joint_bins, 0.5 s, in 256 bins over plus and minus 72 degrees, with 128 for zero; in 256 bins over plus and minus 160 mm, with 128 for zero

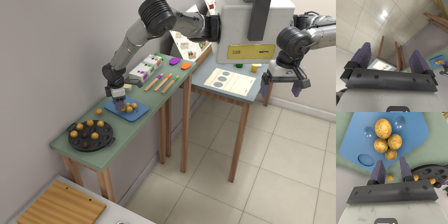R joints 124 24 123 118 -105 -37 -53, 240 -591 989, 0 0 -100, 95 32 0, 37. L joints 114 14 -97 90 114 -89 75, 493 -12 1230, 0 0 -100, 0 -100 0, 94. Torso joints 549. Base. Camera 1282 -386 1793, -77 1 -63, 1 100 0

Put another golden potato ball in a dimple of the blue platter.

113 123 126 101 119 109 187 101 128 128 128 128 128 128 128 255 128 128 128 128
